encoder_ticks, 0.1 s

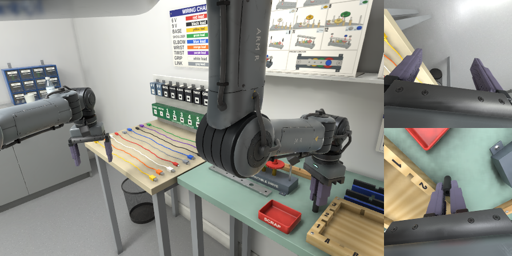R joints -4 -8 61 91 1 -82 25, 200 -535 823, 0 0 -100, 100 5 0, 14. L joints 11 -4 -17 80 2 -92 16, 481 108 896, 0 0 -100, 0 100 0, 94. Torso joints 609. Base. Camera -295 -109 1261, 93 -15 -35, -18 -98 -5
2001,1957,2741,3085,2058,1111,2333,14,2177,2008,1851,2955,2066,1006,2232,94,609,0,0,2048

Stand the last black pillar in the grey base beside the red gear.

2000,1956,2741,3087,2058,1109,2333,0,2177,2008,1851,2955,2066,1006,2232,94,609,0,0,2048
